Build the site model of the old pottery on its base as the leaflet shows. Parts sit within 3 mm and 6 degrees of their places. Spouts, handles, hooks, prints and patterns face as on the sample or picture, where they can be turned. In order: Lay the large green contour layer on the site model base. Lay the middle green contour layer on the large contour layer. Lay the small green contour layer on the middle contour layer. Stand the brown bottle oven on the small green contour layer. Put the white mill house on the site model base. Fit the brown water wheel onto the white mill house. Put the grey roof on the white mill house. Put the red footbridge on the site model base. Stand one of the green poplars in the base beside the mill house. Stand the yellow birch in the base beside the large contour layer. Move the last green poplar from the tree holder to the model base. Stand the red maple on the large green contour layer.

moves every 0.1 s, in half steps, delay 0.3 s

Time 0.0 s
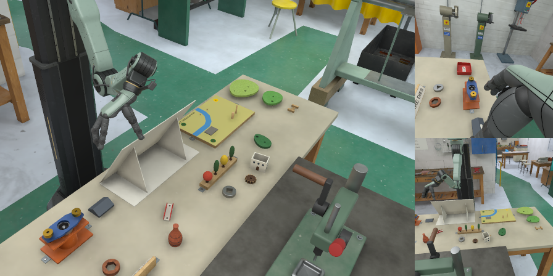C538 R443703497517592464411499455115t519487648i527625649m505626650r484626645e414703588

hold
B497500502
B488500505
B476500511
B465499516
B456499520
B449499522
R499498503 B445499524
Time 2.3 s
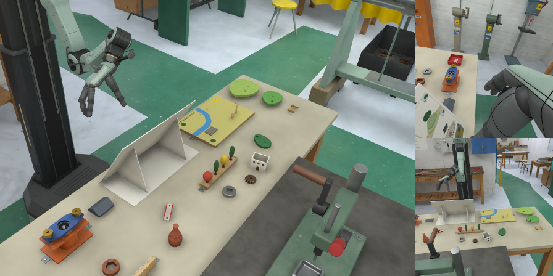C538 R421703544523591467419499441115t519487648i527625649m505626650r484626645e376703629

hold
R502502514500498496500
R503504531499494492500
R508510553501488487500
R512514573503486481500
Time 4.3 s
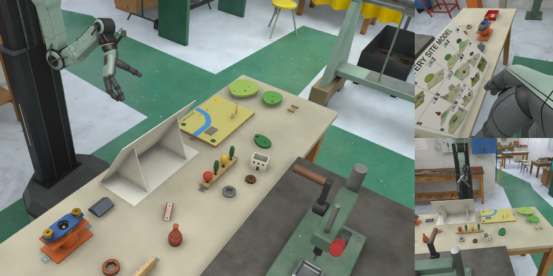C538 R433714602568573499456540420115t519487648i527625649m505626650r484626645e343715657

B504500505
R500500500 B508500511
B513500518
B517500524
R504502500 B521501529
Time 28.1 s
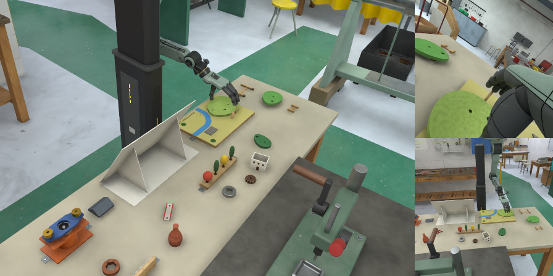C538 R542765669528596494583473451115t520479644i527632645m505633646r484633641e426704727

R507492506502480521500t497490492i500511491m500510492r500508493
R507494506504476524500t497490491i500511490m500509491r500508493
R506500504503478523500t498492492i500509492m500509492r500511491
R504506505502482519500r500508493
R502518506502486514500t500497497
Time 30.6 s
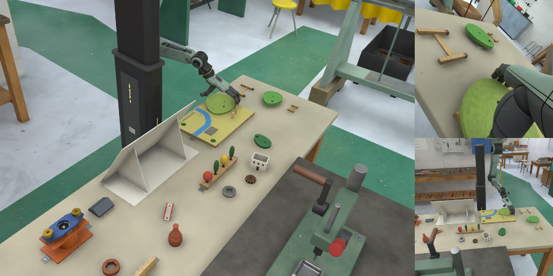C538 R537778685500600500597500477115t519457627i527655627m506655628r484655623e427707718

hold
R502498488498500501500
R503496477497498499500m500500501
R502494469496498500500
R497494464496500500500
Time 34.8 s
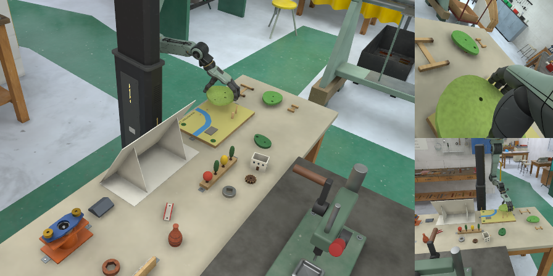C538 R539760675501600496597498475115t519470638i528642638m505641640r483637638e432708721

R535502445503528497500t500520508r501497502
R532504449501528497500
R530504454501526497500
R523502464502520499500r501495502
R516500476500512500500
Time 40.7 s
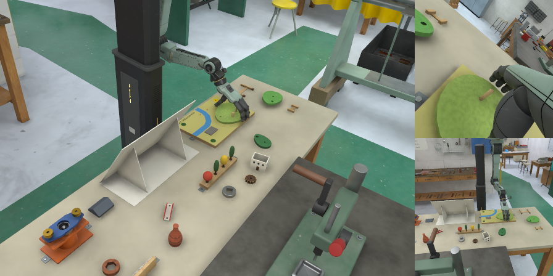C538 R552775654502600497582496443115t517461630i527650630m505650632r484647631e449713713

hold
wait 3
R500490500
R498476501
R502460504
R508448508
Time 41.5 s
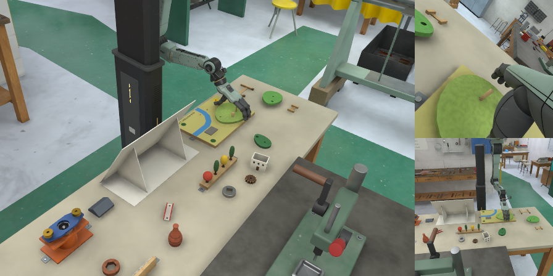C538 R552775654502600497582496443115t519458627i527654627m505654628r484655623e449713713

R528456520500498500500
R549474533501496502500
R568486547501494502500
R582490558503492501500
R591492563503490501500
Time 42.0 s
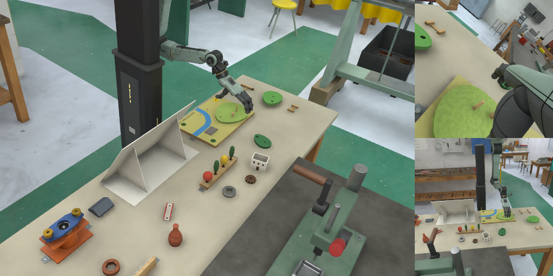C538 R556764658502600496582496443115t519458627i527654627m505654628r484655623e451714710

R591492563503492501500
R591490563503492501500
R591490563504492498500
R588490562504492498500
R588492562503490501500
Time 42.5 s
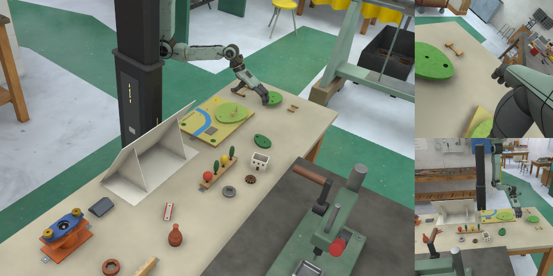C538 R579762674501600498586498449115t519458627i527654627m505654628r484655623e469715703

R581492556503492501500
R569492548502494499500
R550494535502496499500
R531496521502496499500
R516498511
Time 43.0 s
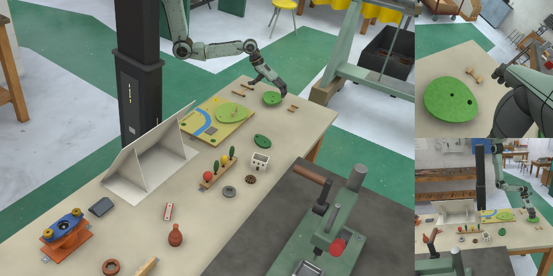C538 R603760691499600499590500456115t519458627i527654627m505654628r484655623e490712703

R503498503
hold
hold
R502510506t500501501m500499501r500500501
R506520513t500505504i500497504m500496505r500496504
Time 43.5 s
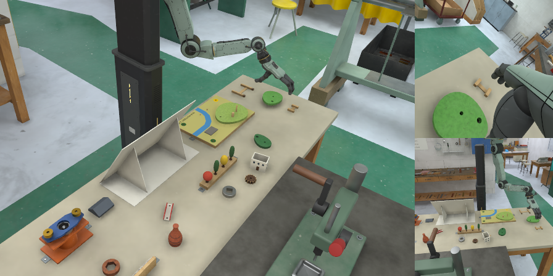C538 R609759695500600500591500458115t519458627i527654627m505654628r484655623e494711704

R508532518499500498500t500507508i500493507m500492507r500492507
R511542519t500510509i500490509m500490509r500490509
R506546515t500511508i500489509m500489508r500490509
R502542506t500510507i500489509m500489509r500489509
R500534500t500507504i500489508m500489508r500489508
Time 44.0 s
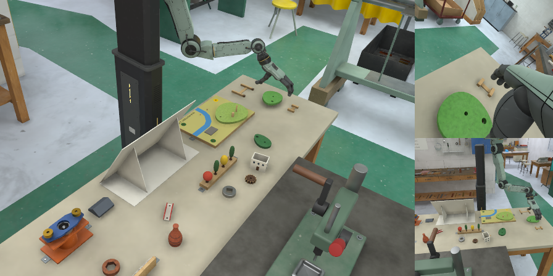C538 R610764698500600500591500458115t519463633i527649632m505649634r484649629e495710704

R500524500t500504502i500489507m500490506r500489507
R500512500t500503501i500494504m500495503r500495503
Rt500503502i500496503m500497502r500496502
Rt500505503i500498501
Rt500501500i500496501m500498500
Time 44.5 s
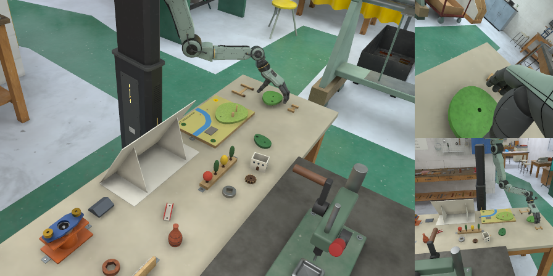C538 R611774699500600500591500458115t519476641i527632645m505632646r484633642e496710705

Rt500499499i500496502m500498501
Rt500501501i500494503m500495502r500496502
Rt500506504i500492502m500492502r500493502
Rt500509505i500490501m500490501r500490502
Rt500511504i500490500m500490500r500490501
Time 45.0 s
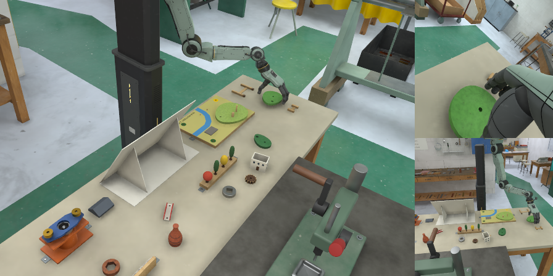C538 R611774699501600500591499458115t519479643i527628648m505629648r484630643e495710705

Rt500511502i500490500m500490500r500490500
Rt501511501i500490500m500490500r500490500
Rt501502501i500498500m500500501r500493500
Rt501510503i500494501m500500501
Rt500520504i500489502m500497500
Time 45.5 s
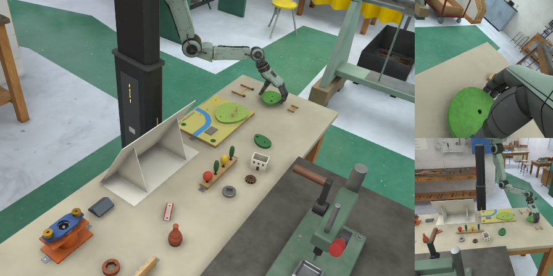C538 R611774699501600500591499458106t519489647i527614650m505613649r484614645e496710705

Rt500525505i500485502m500494500
hold
Rt500524504i499482501m500493500r500498500
hold
hold
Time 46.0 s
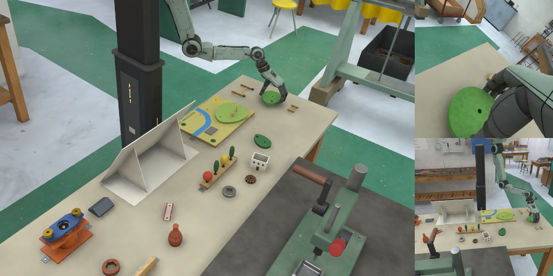C538 R611774699501600500591499458103t519491649i528614650m505613650r484609645e496710705

R500488500
R497474499
R493460494
R483454486500502500500
R466460471500504500500
R446474456501506502500
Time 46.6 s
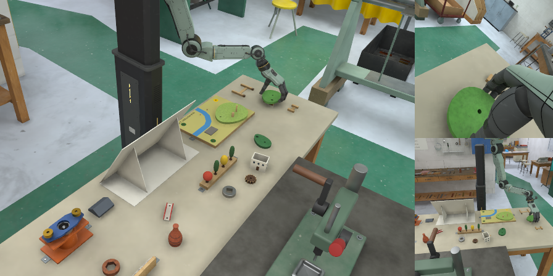C538 R611770699500600500591499458102t518492649i527614650m505612650r484608645e494711705

R432480444501508502500
R425478437501508502500
R421478434499508503500
R421478434499508503500
R422478436501508502500
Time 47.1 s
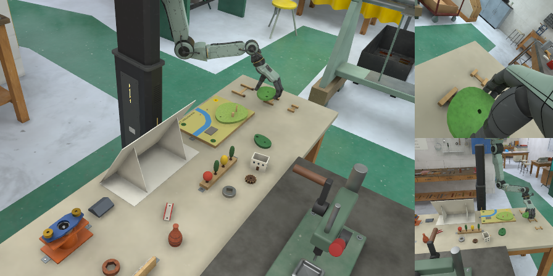C538 R597761688500600500588500453102t518492649i527614650m505612650r484608645e481714702

R421478434499510503500
R421478434499510503500t502523504
R422478436499508503500
R428480440499508503500
R437486445499508503500
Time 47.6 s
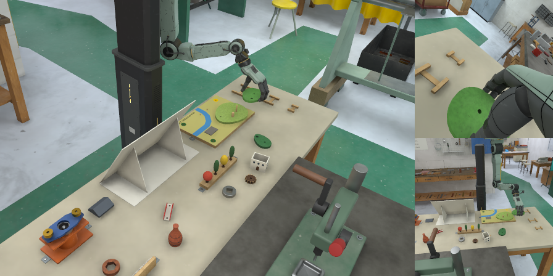C538 R576755670500600501584501446102t518492649i527614650m505612650r484608645e465715704

R451506458499506503500
R468522472
R483530486
R494526496500502500500
R498514501
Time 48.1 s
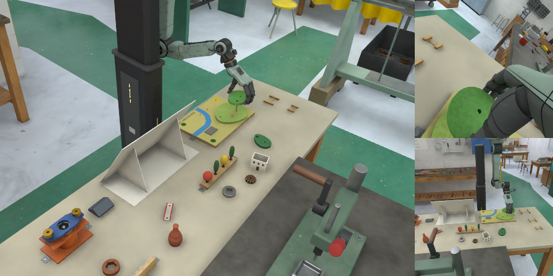C538 R558753656499600501581502441102t519492649i527614650m505612650r484608645e457715708

R500504500
hold
Rt500522504
R500500500
R501504497
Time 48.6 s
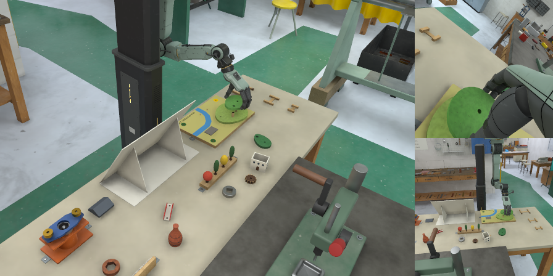C538 R557757655498600501580502440102t519491649i527614650m505612650r484608645e456714708

R501508497501500502500
R501510497503500501500
R501510497
R499510498
R500510500
R500510500
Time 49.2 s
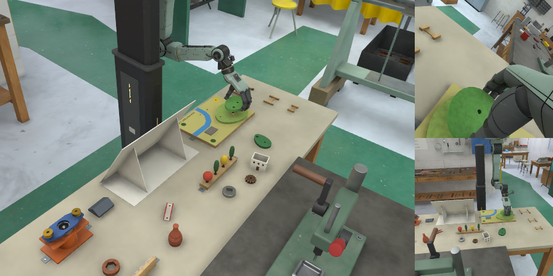C538 R557759654498600502580503440102t519491649i527614650m505612650r484608645e457715708

R500512500
R500512500
R500510500
R500510500
R500510500
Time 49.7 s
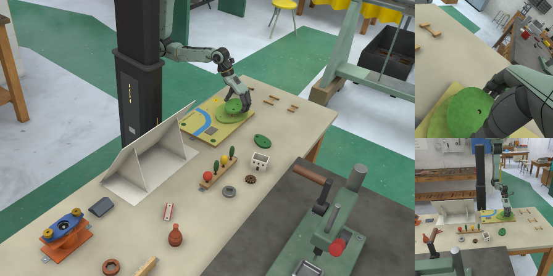C538 R557762654498600502580503440102t519491649i527613650m505612650r484608645e457715708

R500510500
R500510500
R500512500
R500512500
R500510500
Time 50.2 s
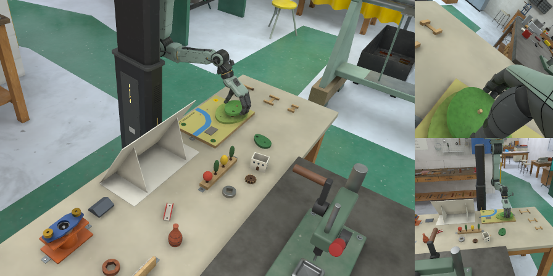C538 R557765654498600502580503440102t519491649i527613650m505612650r484608645e456714708

R500510500
R500510500
R500510500
R500510500
R500508500
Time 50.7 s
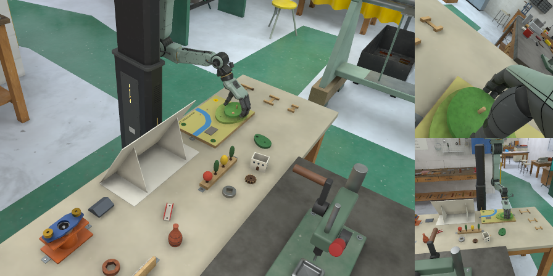C538 R557768654498600502580503440102t519491648i527613650m505612650r484608645e456714708

hold
hold
R500500500
hold
hold
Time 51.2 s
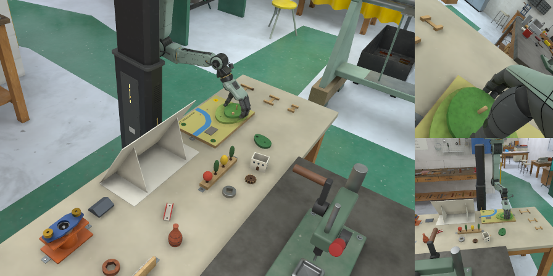C538 R557769654499600501580502440102t519491648i527613650m505611650r484608645e456714709

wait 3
Rt500511503i500492501m500497500
Rt499500500i500500501m500500501
Rt500499500i500501500m500501500r500501500
hold
Ri500501500m500502500r500502500
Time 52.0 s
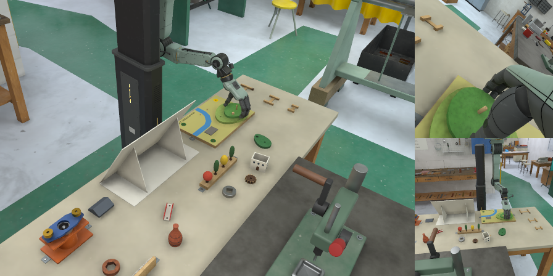C538 R557769654498600502580503440104t518490648i527614650m505612650r484608645e456714708

Rt500499500i500501500m500502500r500502500
Rt500495498i500505500m500507500r500506500
Rt501490495i500509499m500514499r500511500
Rt501493497m500518499r500511500
Rt501497499i500505499m500511499r500510499
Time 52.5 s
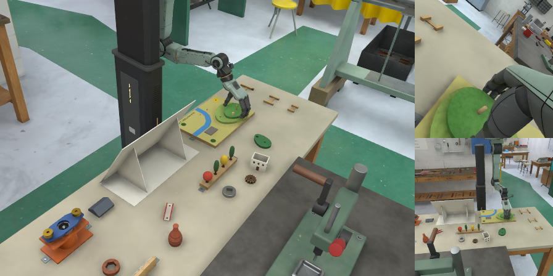C538 R557769654498600502580503440109t518487647i527617650m505614650r484611646e456714708

Rt501502501m500501500r500508499
hold
Rt500503501
Rt499503501m500499500
hold
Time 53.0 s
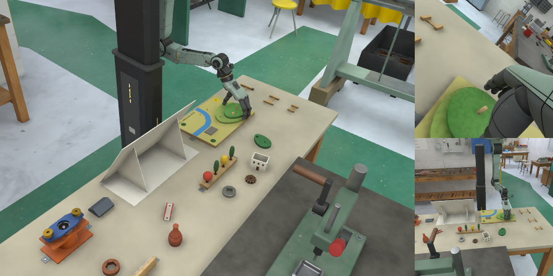C538 R557769654498600502580503440115t520483645i528626649m505628649r484627645e456714708

Rt500502501
R500494500
R500484500
R500470500
R500456500
R500456500
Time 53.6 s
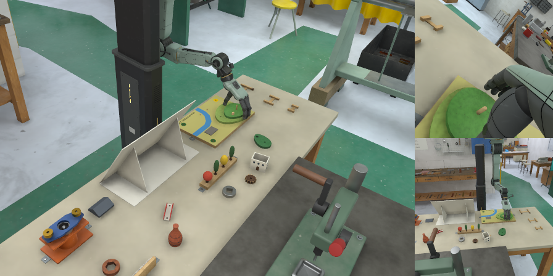C538 R557768654498600502580503440115t519486647i528626649m505627649r484627645e456714708

R500466500
R500480500
hold
hold
hold
